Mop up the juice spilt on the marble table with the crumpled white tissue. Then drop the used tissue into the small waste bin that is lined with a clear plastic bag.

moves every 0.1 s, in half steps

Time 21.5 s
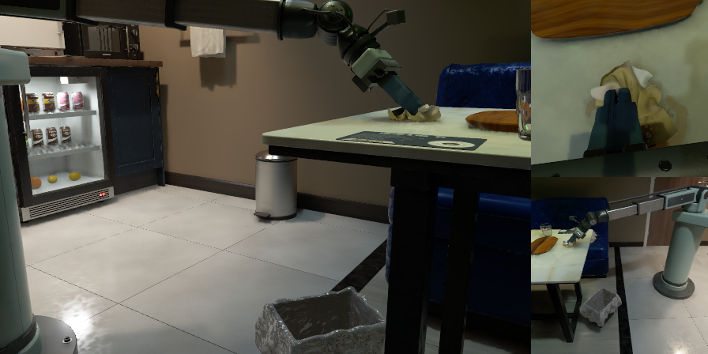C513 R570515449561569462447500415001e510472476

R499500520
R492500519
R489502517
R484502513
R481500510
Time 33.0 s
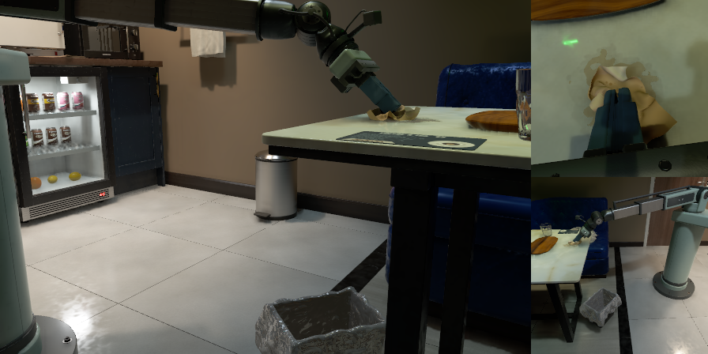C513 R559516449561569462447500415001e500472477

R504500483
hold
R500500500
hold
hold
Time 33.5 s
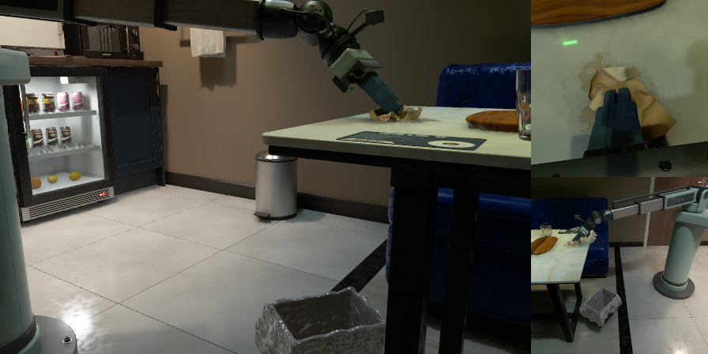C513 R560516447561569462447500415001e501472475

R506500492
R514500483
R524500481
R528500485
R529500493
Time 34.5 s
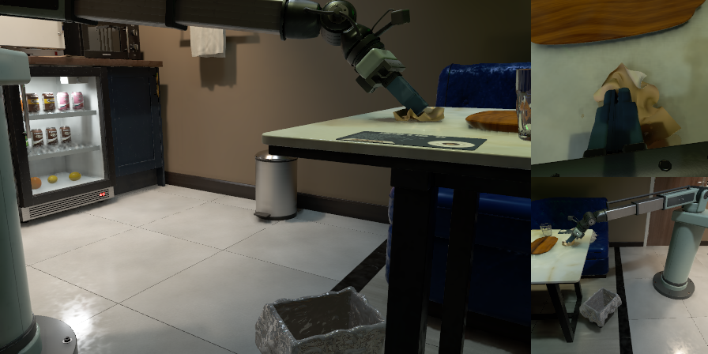C513 R571516447561569462447500415001e512473474

R506500531
R497500532
R490500528
R484500526
R478500521
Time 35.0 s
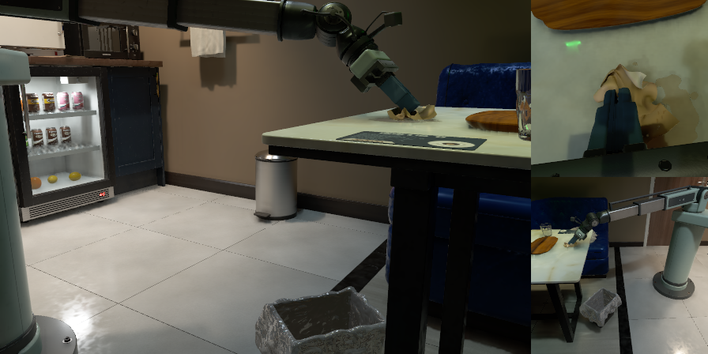C513 R569516455561569462447500415001e510473481

R474500515
R472500505
R470500499
R472500490
R474502484
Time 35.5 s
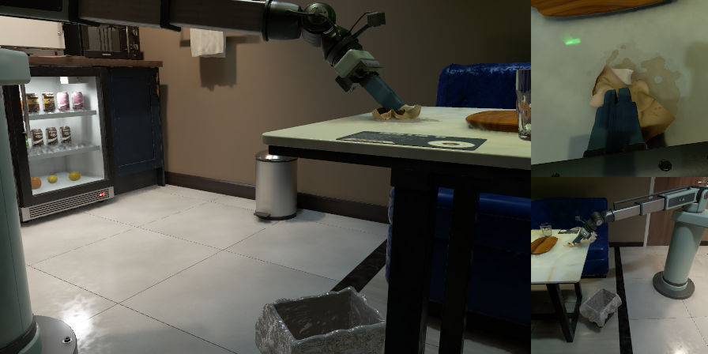C513 R562515455561569462447500415001e503472482

R479502478
R485500472
R493500468
R501500470
R510500472
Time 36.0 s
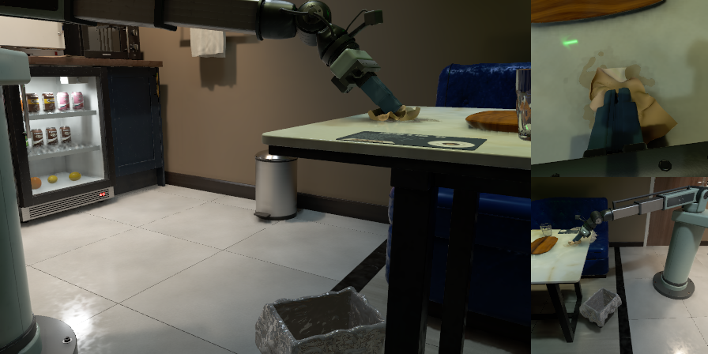C513 R560516448561569462447500415001e500472476

R518500476
R522500479
R527500486
R529500493
R531500500
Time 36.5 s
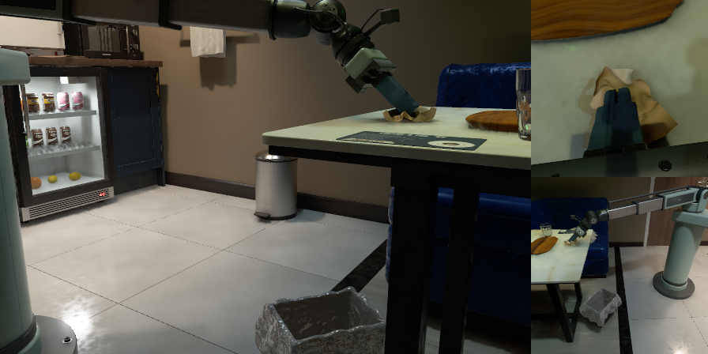C513 R565516444561569462447500415001e506472472

R528500510
R526500516
R521500522
R514500527
R506500531
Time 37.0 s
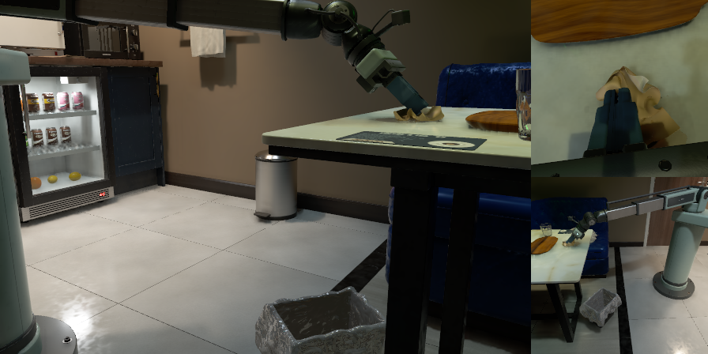C513 R572516449561569462447500415001e512473475

R499500530
R490500528
R484500526
R478500521
R474500515
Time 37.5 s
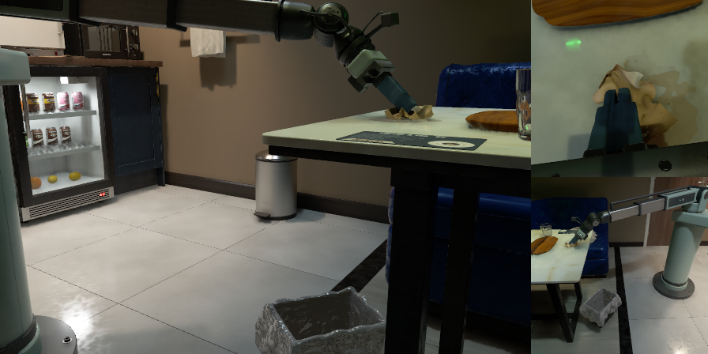C513 R568516455561569462447500415001e509472482

R471500507
R469500500
R471502489
R476502482
R482500478
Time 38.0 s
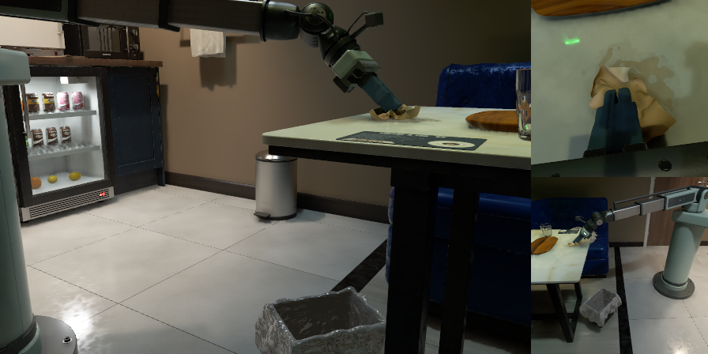C513 R561516454561569462447500415001e502473481

R488500474
R494500469
R501500470
R512500473
R518500478
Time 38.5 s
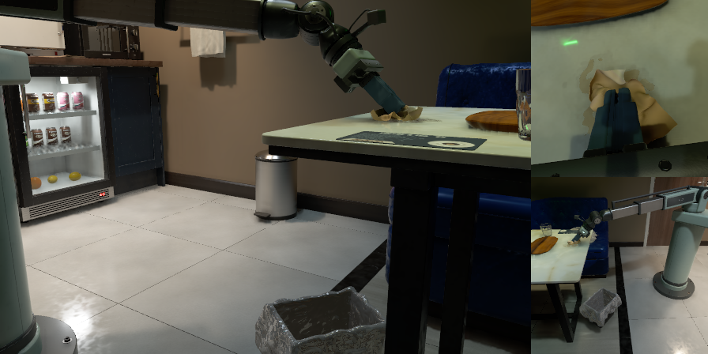C513 R561516447561569462447500415001e501472475

R522500482
R523500488
R525500495
R526500503
R525500510
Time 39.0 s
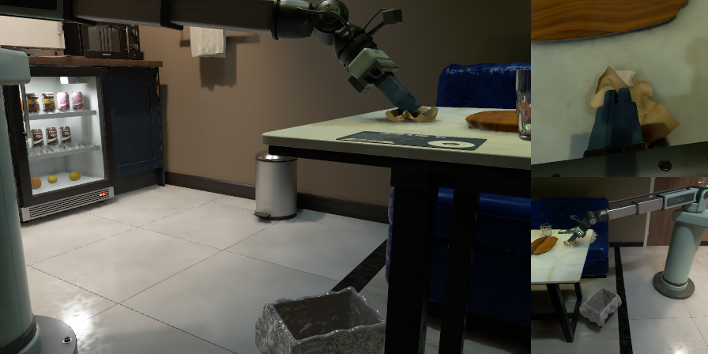C513 R567516445561569462447500415001e508472473

R521500515
R515500520
R509500523
R504500524
R498500524
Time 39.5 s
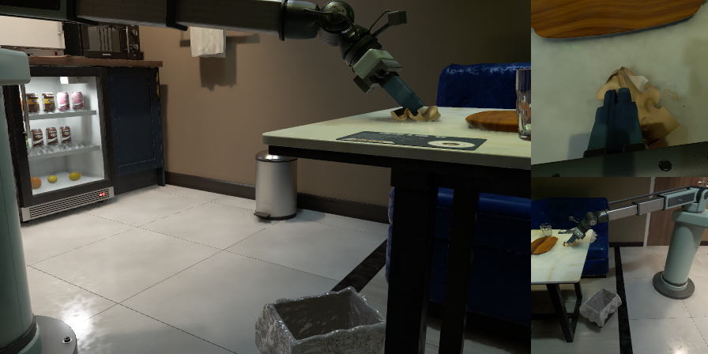C513 R570516450561569462447500415001e511473477

R491500521
R486500520
R483500514
R480500509
R477500502
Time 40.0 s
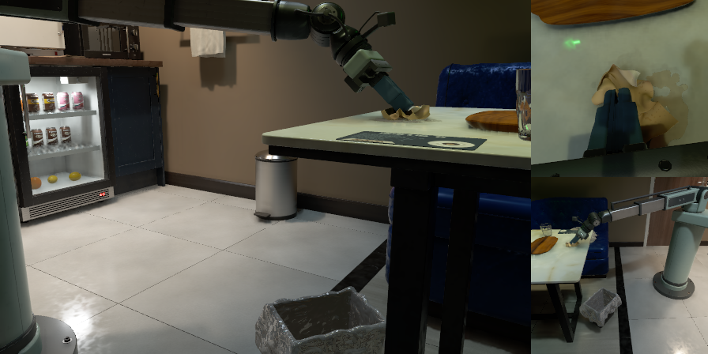C513 R566516454561569462447500415001e507472481

R477500499
R479500493
R483500489
R488502483
R491502480
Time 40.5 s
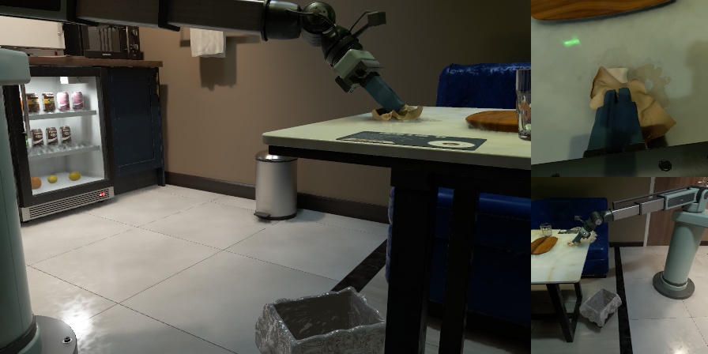C513 R562516451561569462447500415001e503472479

R497500479
R501500480
R510500482
R513500485
R515500489
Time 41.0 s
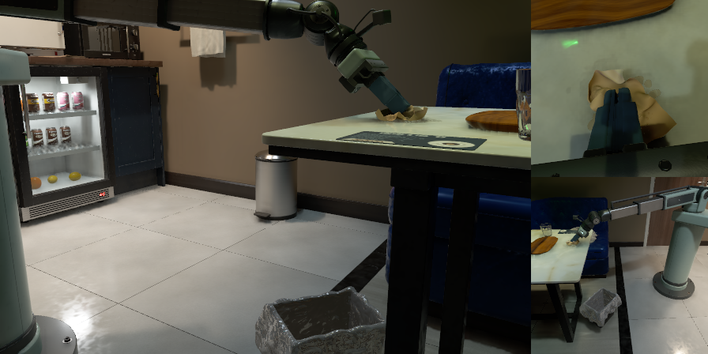C513 R563516447561569462447500415001e504472475

R516500493
R517500498
R517500501
R515498507
R515498510
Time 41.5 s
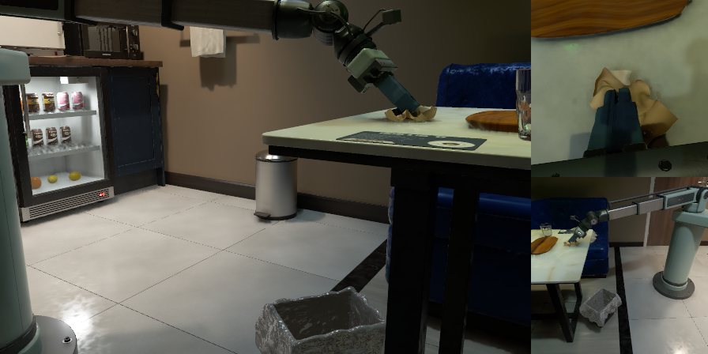C513 R567515447561569462447500415001e508472474

hold
R505500504
hold
hold
R501500506
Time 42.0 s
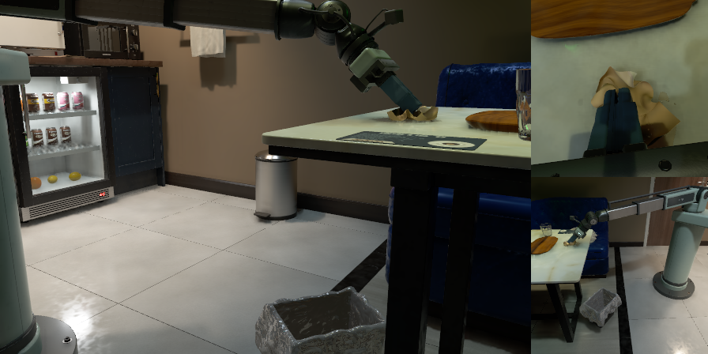C513 R568515448561569462447500415001e509472475

R503500513
R500500516
R497498516
R493498512
R491498511
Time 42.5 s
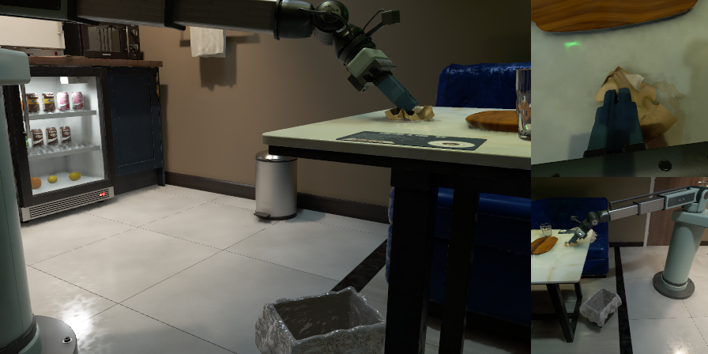C513 R568515452561569462447500415001e509472478

R489500507
R488500505
R486498501
R486498499
R488498493
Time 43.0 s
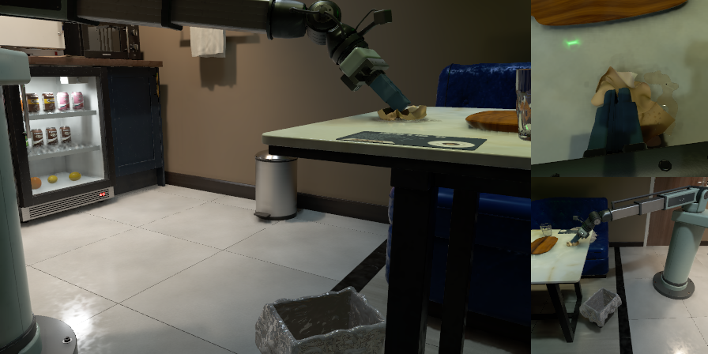C513 R564515452561569462447500415001e505472479

R489500491
R493498489
R496498489
R497498487
R500500487
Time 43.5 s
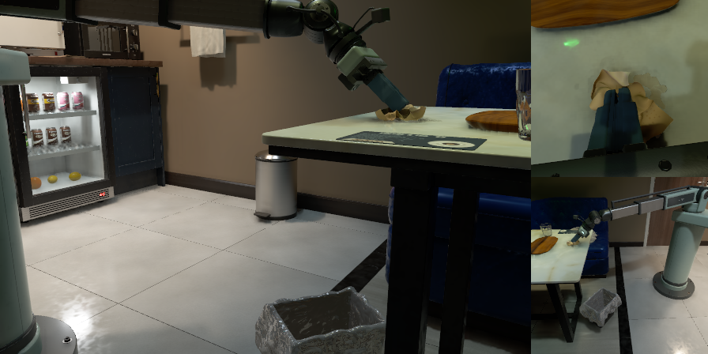C513 R563514449561569462447500415001e504471477

R505500488
R508500491
R511498493
R511498496
R511500499
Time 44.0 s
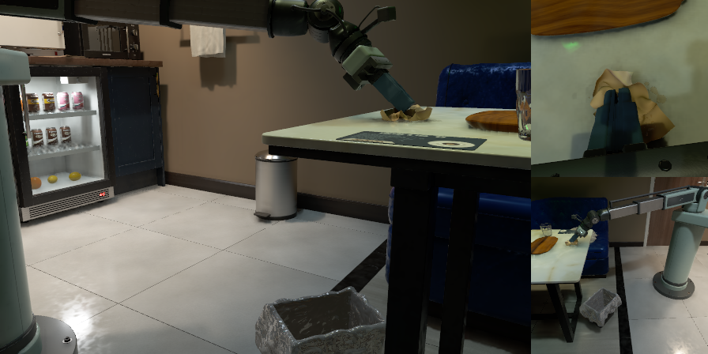C513 R565514447561569462447500415001e506471475

R512500502
R512500505
R509500508
R508500509
R504500511
